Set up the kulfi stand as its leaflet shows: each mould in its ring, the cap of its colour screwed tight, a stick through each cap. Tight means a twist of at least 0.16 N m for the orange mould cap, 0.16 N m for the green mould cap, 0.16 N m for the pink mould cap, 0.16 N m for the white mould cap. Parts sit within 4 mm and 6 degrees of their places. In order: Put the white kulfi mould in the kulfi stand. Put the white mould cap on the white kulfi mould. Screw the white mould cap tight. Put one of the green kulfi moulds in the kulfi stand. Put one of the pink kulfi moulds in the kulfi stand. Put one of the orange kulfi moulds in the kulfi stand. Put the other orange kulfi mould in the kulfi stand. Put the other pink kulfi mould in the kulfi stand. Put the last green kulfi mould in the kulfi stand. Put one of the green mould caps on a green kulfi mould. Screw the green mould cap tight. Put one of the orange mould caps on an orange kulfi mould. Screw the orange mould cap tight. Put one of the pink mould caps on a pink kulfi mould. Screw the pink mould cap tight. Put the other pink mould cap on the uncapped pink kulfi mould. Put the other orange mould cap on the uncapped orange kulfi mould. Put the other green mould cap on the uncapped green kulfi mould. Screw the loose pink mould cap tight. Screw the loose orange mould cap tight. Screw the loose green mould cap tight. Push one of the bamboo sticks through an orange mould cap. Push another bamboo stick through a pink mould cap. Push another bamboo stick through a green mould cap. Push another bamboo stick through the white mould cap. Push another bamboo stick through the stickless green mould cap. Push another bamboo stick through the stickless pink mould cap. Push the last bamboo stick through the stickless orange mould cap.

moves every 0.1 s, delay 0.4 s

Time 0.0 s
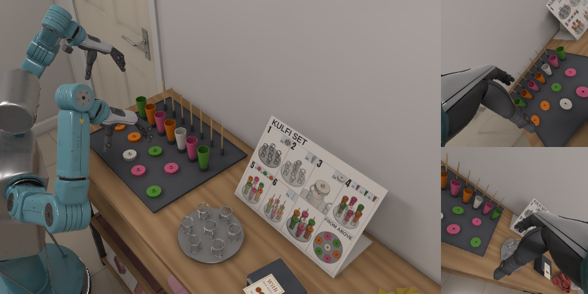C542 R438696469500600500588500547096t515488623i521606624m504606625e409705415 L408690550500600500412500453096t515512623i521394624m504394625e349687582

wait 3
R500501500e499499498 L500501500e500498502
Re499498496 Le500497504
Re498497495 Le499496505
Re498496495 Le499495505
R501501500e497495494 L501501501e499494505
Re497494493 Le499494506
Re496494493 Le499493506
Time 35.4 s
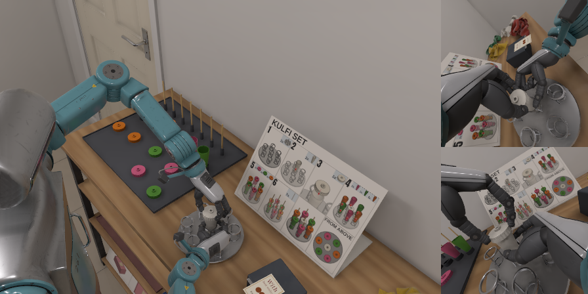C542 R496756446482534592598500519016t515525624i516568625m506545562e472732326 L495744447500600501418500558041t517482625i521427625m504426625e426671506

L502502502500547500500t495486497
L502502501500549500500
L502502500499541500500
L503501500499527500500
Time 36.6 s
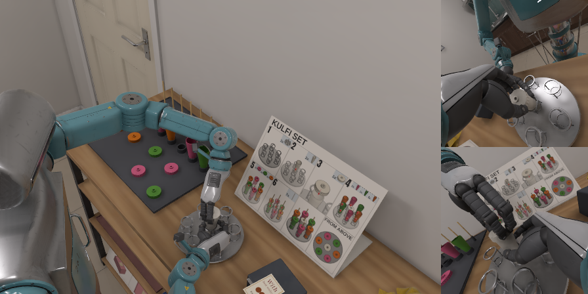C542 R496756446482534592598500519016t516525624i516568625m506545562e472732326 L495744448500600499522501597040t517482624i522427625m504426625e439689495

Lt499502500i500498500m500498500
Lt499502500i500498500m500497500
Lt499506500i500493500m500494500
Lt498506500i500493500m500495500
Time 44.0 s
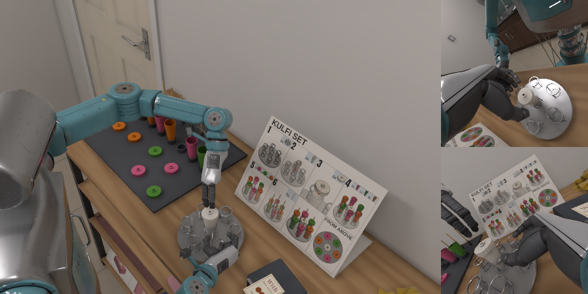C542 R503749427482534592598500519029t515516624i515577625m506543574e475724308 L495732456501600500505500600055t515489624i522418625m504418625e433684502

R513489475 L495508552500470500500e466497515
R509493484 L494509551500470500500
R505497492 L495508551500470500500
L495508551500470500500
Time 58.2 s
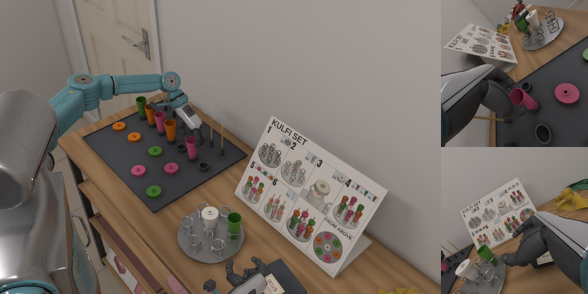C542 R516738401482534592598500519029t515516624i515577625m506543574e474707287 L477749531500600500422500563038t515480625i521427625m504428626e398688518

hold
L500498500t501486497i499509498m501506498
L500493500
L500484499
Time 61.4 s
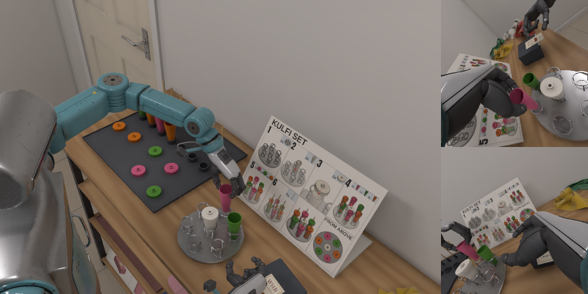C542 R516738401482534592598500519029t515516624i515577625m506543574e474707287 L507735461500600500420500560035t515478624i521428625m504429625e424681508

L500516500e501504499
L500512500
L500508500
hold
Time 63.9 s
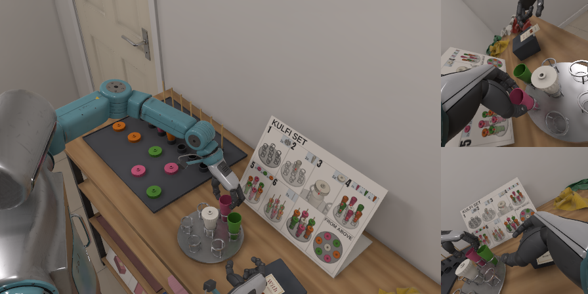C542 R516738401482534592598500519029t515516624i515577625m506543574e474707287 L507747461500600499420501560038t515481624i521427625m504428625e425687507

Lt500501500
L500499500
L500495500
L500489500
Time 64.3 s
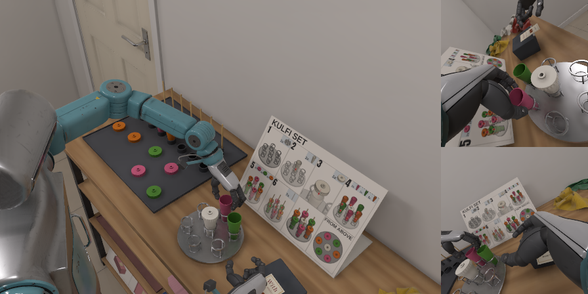C542 R516738401482534592598500519029t515516624i515577625m506543574e474707287 L507747461500600499420501560048t515485624i521422625m504421625e425687507

L499480501
L498474504
L494474511500499500500
L489478520500498501500t500503500i500497500m500498500
L484487531500497501500m500497500e475492514
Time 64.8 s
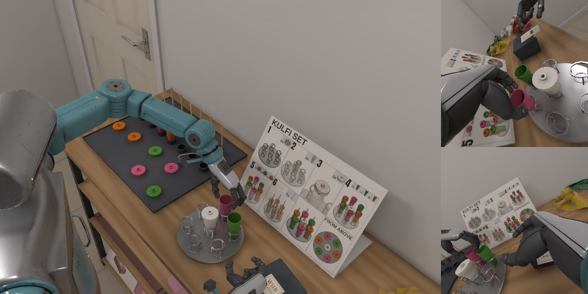C542 R516738401482534592598500519029t515516624i515577625m506543574e474707287 L507745461500600499420501560049t515485624i521421625m504421625e425686508

L480496539500496500500e471495515
L477502544500496500500
L475503546500496500500
L475505547500496500500
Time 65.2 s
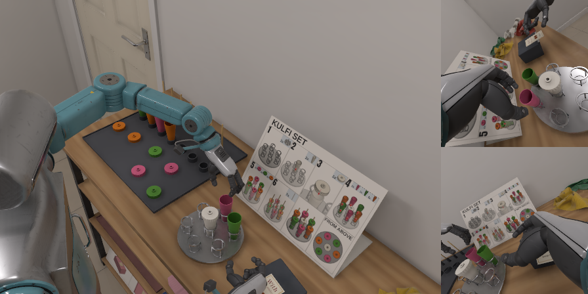C542 R516738401482534592598500519029t515516624i515577625m506543574e474707287 L504735466500600499419501559050t515485625i521421625m504421625e420682510

L475505547500495501500
L476504547500495501500
L475505547501496500500
L475505547501496500500
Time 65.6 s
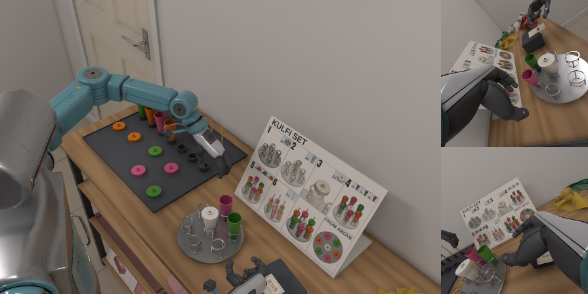C542 R516738401482534592598500519029t515516624i515577625m506543574e474707287 L495734484500600499416501554054t515488624i521419625m504418625e406681517

L475505547500495500500e478497503
L476504547500495500500
L476504547501496500500
L475505547500496501500
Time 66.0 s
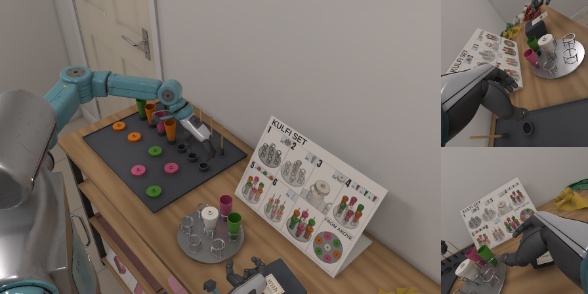C542 R516738401482534592598500519029t515516624i515577625m506543574e474707287 L484736504500600499412501548055t515488624i521419625m504418625e393682520

L475505547500495501500
L476504547501495500500
L476504546501496500500
L478504541500496500500
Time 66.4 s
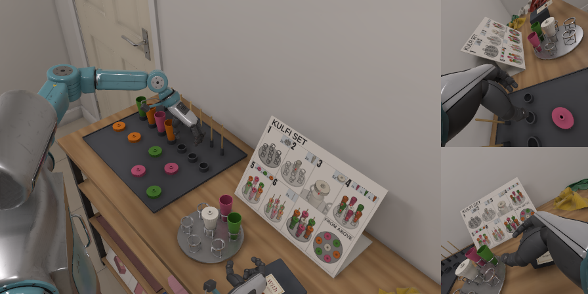C542 R516738401482534592598500519029t515516624i515577625m506543574e474707287 L473738524501600500409501542055t515488624i521419625m504418625e384682521

L482504535500496501500
L487503525
L492502516501499500500
L496500508
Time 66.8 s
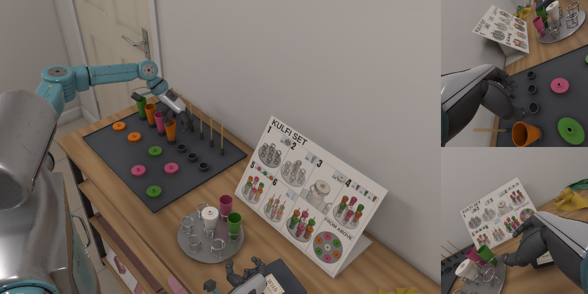C542 R516738401482534592598500519029t515516624i515577625m506543574e474707287 L463740544501600500407501536055t515488624i521419625m504418625e380683521

hold
hold
hold
L500504500
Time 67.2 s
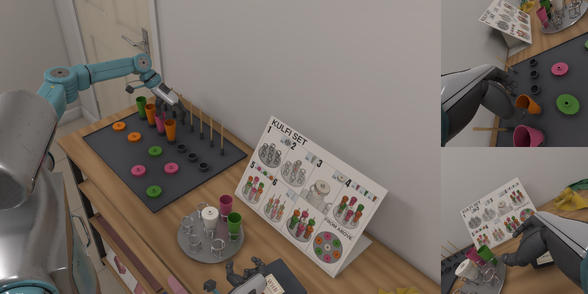C542 R516738401482534592598500519029t515516624i515577625m506543574e474707287 L457741555500600500406500533055t515488624i521419625m504418625e382684520

L500509501t500497500i500503500m500503500
L500514501t500495500m500501500
L500516500t500498500i500502500m500502500
L500513500t500496500i500502500m500501500
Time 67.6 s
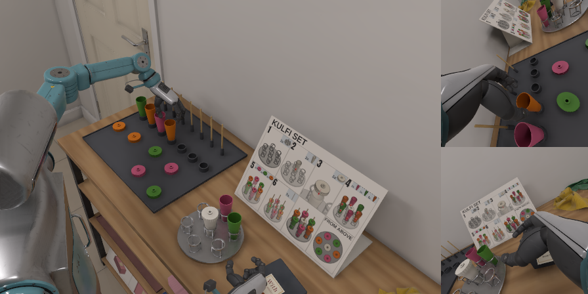C542 R516738401482534592598500519029t515516624i515577625m506543574e474707287 L456741556500600500405500533055t515488624i521419625m504418625e382684521

L501509500t500501500i499500500
Lm500501500
hold
L499500500
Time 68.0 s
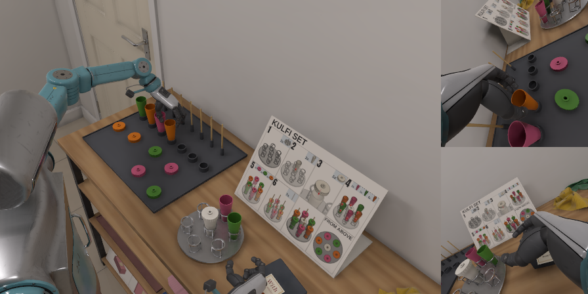C542 R516738401482534592598500519029t515516624i515577625m506543574e474707287 L456747556500600500405500533049t515485625i521421625m504420625e383685520

Lt500495500i501505500m500505500
hold
Lm500505500
Lt500496500i500505500m500505500
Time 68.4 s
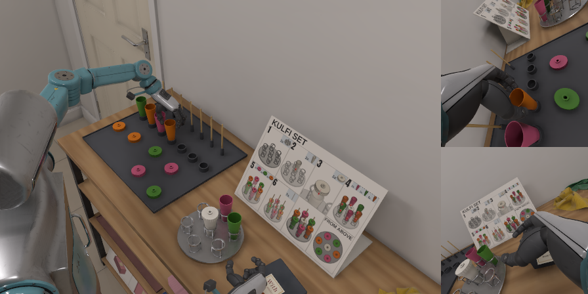C542 R516738401482534592598500519029t515516624i515577625m506543574e474707287 L456749556500600500405500533049t515485625i521421625m504421625e384686520

Lt500496500i500505500m500505500
Lt500499500m500505500
Lt500498500i500501500m500501500
Lt501492498i499503499m500501499
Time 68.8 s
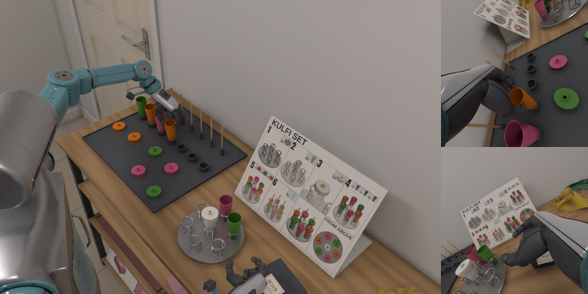C542 R516738401482534592598500519029t515516624i515577625m506543574e474707287 L456749556500600500405500533040t515481625i521426625m504426625e383686520

Lt501486497i499506498m500502498
Lt501485497i499508498m500504499
Lm500505499
L500497500i500509499
L500492500
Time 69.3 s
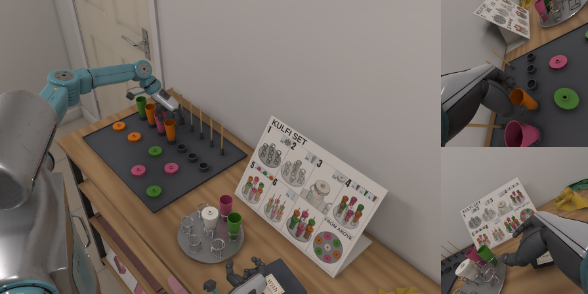C542 R516738401482534592598500519029t515516624i515577625m506543574e474707287 L456749556500600500405500533037t515481625i521428626m504429626e383686520

L501484499
L501476497e494489500
L503471491
L506471482
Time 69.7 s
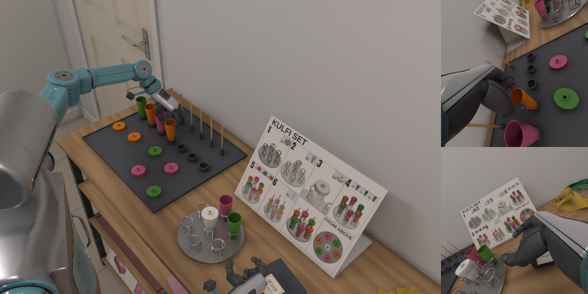C542 R516738401482534592598500519029t515516624i515577625m506543574e474707287 L456748556500600500405500533035t515479624i521428625m504429625e383686520

L510476470
L514483460
L517488453
L518491449
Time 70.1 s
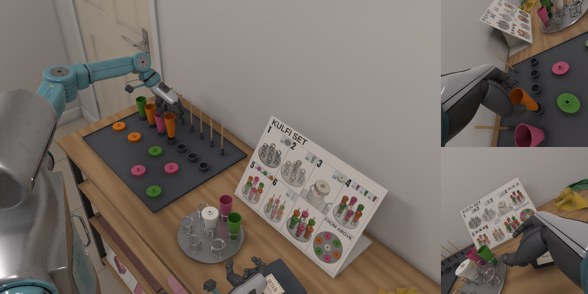C542 R516737401482534592598500519029t515516624i515577625m506543574e474707287 L457739554501600500405500533035t515479624i521429626m504429625e381682521

L518492448499500500500
L518492448
L518492448
L518492448
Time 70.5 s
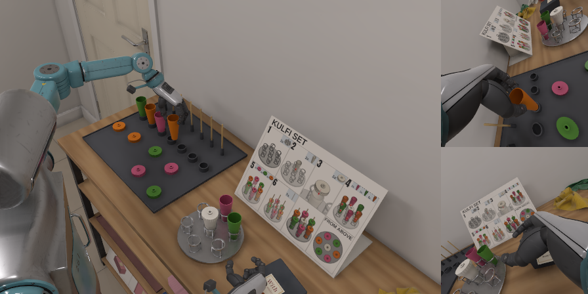C542 R516738401482534592598500519029t515516624i515577625m506543574e474707287 L462731539500600501405500532035t515479624i521429626m504429625e376680520

L519492448e518496501
L519492448
L518492448
L518493448
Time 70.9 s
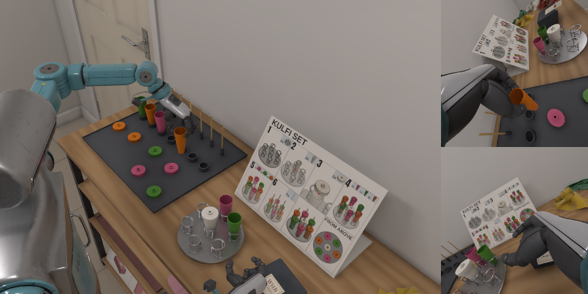C542 R516738401482534592598500519029t515516624i515577625m506543574e474707287 L470728516500600500405500532035t515479624i521429626m504429625e377680520

L518492448
L518492448e536493494
L518493448
L518492448
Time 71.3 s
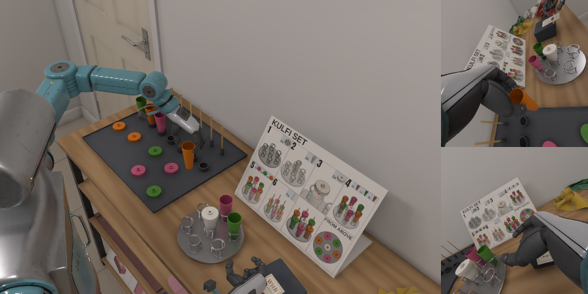C542 R516738401482534592598500519029t515516624i515577625m506543574e474707287 L478724494500600500405500532035t515479624i521429626m504429625e386679520

L518492448
L518492448
L518492448
L518492449e542490474
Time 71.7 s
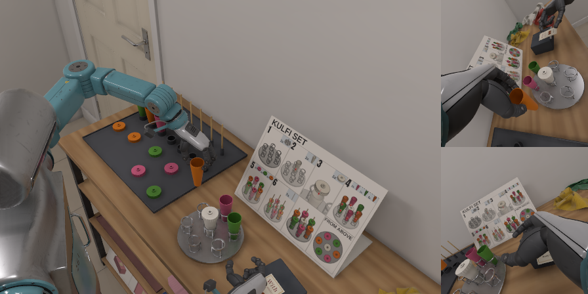C542 R516738401482534592598500519029t515516624i515577625m506543574e474707287 L486721472500600500405500532035t515479624i521429626m504429625e402677518

L517495453
L514501460
L510508470
L506516481
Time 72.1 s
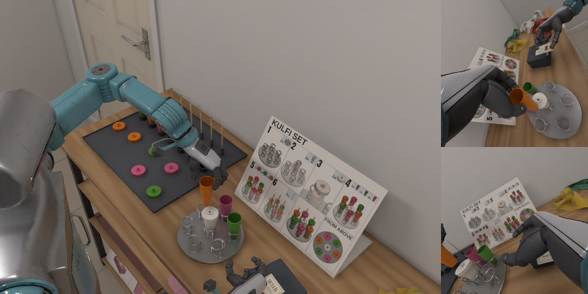C542 R516738401482534592598500519029t515516624i515577625m506543574e474707287 L494718450500600500405500532035t515479624i521429626m504429625e420675510

L503523491
L501527497
L500527500
L500524500e500510500
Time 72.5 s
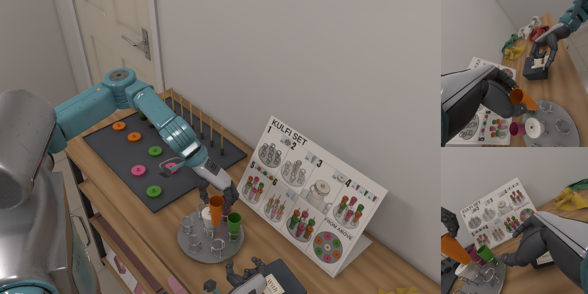C542 R516738401482534592598500519029t515516624i515577625m506543574e474707287 L500718432500600500405500532035t515479624i521429626m504429625e434673500

L500519500t500488498i499509498
L500513500
L500508500
hold
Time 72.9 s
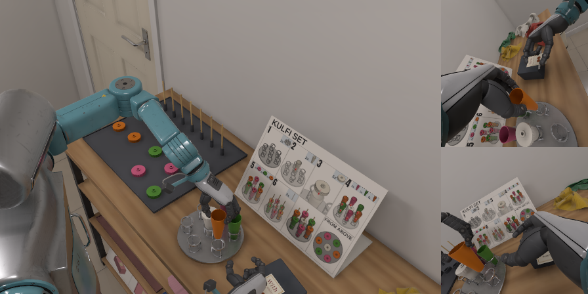C542 R516738401482534592598500519029t515516624i515577625m506543574e474707287 L501729430500600500405500532035t515479624i521429626m504429625e436679498

hold
hold
hold
L499502501
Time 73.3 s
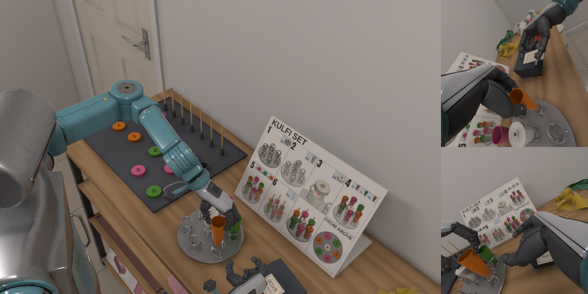C542 R516738401482534592598500519029t515516624i515577625m506543574e474707287 L501735430500600500405500532035t514479624i521429625m504429625e436681498

L499505501
L500510501499500499500
L500513501
L500516501
L500518500
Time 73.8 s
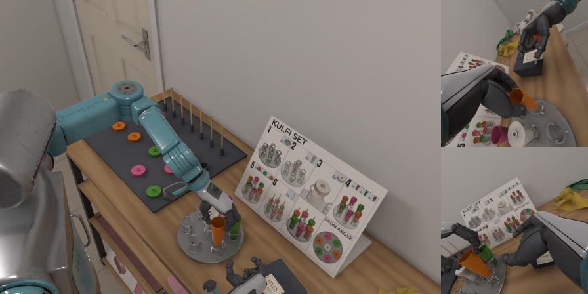C542 R516738401482534592598500519029t515516624i515577625m506543574e474707287 L501735430500600500405500532035t514479624i521429625m504429625e436682498

L500515499
L500510500
L500504500
hold
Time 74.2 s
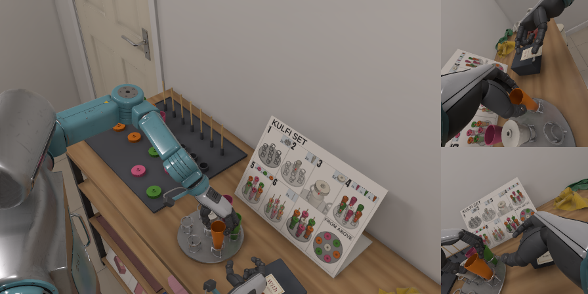C542 R516738401482534592598500519029t515516624i515577625m506543574e474707287 L501741430501600499405501532035t514479624i521429625m504429625e435685499

L500500500
hold
hold
hold
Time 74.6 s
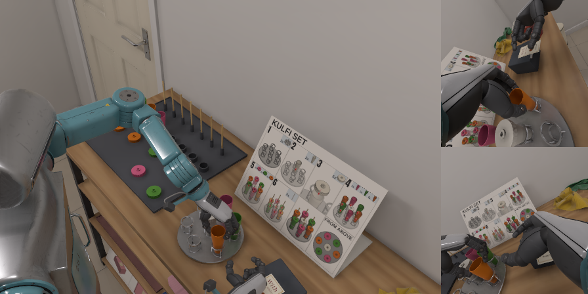C542 R516738401482534592598500519029t515516624i515577625m506543574e474707287 L501745430501600499405501532035t514479624i521429625m504429625e435688498

L500501500
L500502500
L500503499
L500503499
L500504500
L500504500
L500503500
hold
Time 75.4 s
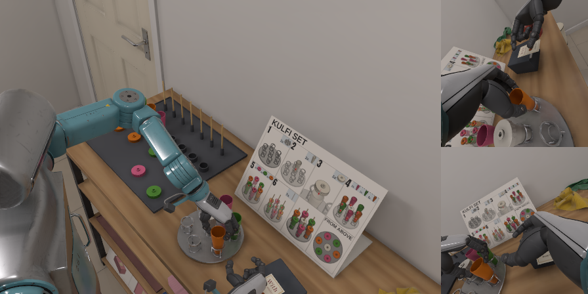C542 R516738401482534592598500519029t515516624i515577625m506543574e474707287 L501746430501600499405501532035t514479624i521429625m504429625e435688498

hold
Lt501490498i500506498m500503499
Lt500497500i500502500m500501500
Lt500501500i500499500m500499500
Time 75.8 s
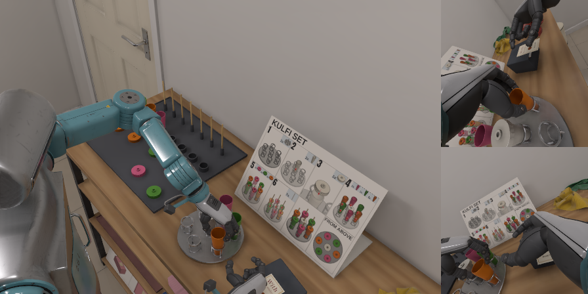C542 R516738401482534592598500519029t515516624i515577625m506543574e474707287 L501747430501600499405501532035t514479624i521429625m504429625e435689498

Lt500501500i500499500m500499500
Lt500502500i500498500m500498500
Lt500502500i500497500m500497500
Lt500505500i500494500m500494500
Lt501504500
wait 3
L500495500
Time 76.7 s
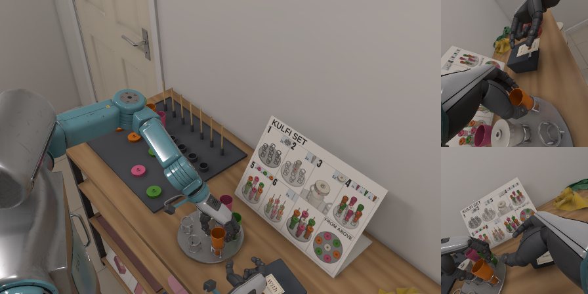C542 R516738401482534592598500519029t515516624i515577625m506543574e474707287 L501747430501600499405501532045t514484624i521424625m504424625e435689498

L500489501
L498483506500499500500e497487505
L495481512500498500500t500502500i500498500m501498500
L490483523500497500500t500503500i500497500m501497500
L485488533500496500500
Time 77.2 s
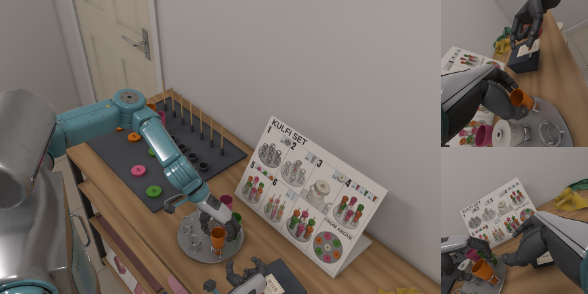C542 R516738401482534592598500519029t515516624i515577625m506543574e474707287 L501746430501600499405501532049t515486624i521421625m504422625e435689498

L482494542500494501500m500498500
L480499548500493501500
L478501550500494500500e456496525
L478501550500494500500e454496522
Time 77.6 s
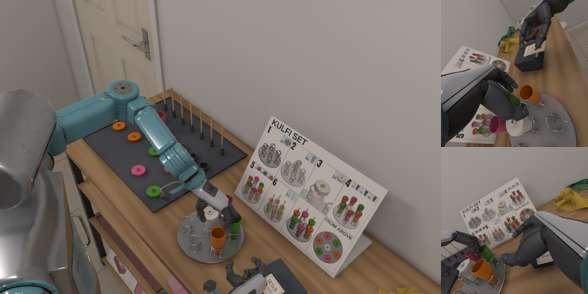C542 R516738401482534592598500519029t515516624i515577625m506543574e474707287 L498739437502600499404502529053t515487624i521419625m504419625e432684502

L478501550500493501500e454496518
L478502550500493501500
L479502550500493501500
L479502551500493501500
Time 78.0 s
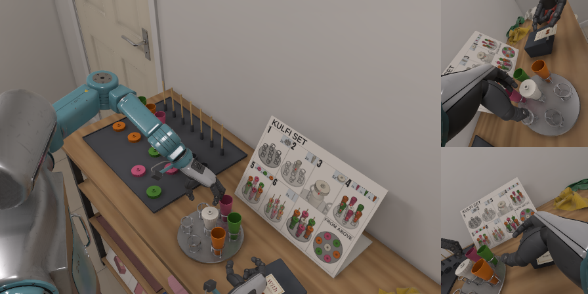C542 R516738401482534592598501519029t515516624i515577625m506543574e474707287 L489738457502600499402502520055t515488624i521419625m504418625e415683513

L479501551501493500500
L478501550501493500500
L478501550500494500500
L479502550500494501500
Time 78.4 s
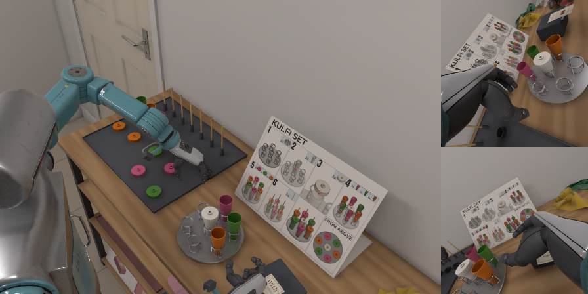C542 R516738401482534592598500519029t515516624i515577625m506543574e474707287 L480739479501600499401501510055t515488624i521419625m504418625e395682519

L479502551500493501500
L478501550500493500500
L478501550501493500500
L479501550501493500500
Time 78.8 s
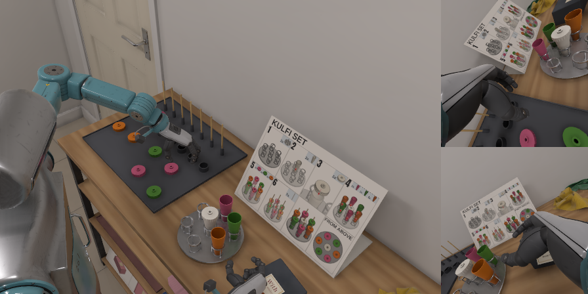C542 R516738401482534592598500519029t515516624i515577625m506543574e474707287 L470739500501600499400501501055t515488624i521419625m504418625e378681520

L479502551500493501500
L478502551500493501500
L478501550501493500500
L479501550501493500500
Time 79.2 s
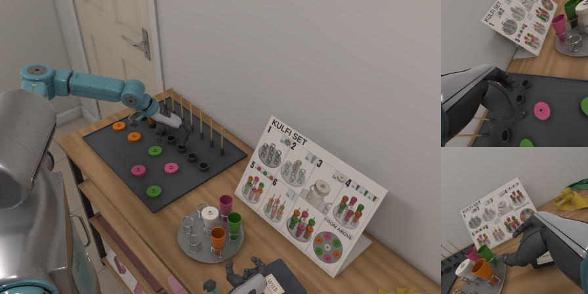C542 R516738401482534592598500519029t515516624i515577625m506543574e474707287 L461740522501600500400501490055t515488624i521419625m504418625e366680519

L479501550500493500500
L479501550500494500500
L478501550501493500500
L478502549501493501500
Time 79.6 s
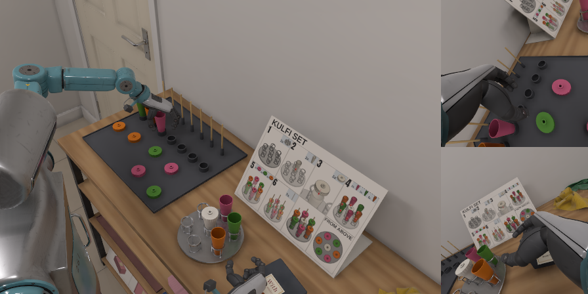C542 R516738401482534592598500519029t515516624i515577625m506543574e474707287 L451740543501600500402501480055t515488624i521419625m504418625e361679517

L481502545500494501500
L484501538500495500500
L489501527501496500500
L492500517
